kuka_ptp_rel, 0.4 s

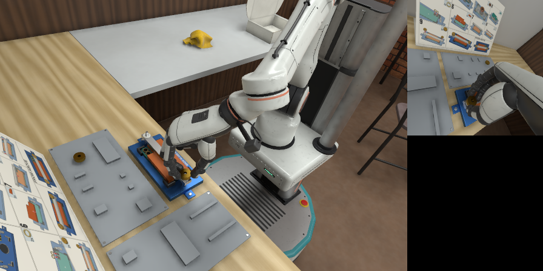R joints -20 -8 123 -60 65 70, 525 51 69, 1 0 -100, 70 -72 1, 19, tips 21 45 177, 35 87 178, 8 85 178, -14 60 80, -31 60 72. Torso joints 323. Base. Camera 837 395 616, -53 -52 -67, -77 63 12

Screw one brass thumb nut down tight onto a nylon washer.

PTP_REL {A1 -1.74, A2 16.12, A3 -17.99, A4 -5.49, A5 36.19, A6 19.31}
GRIP(4.9)
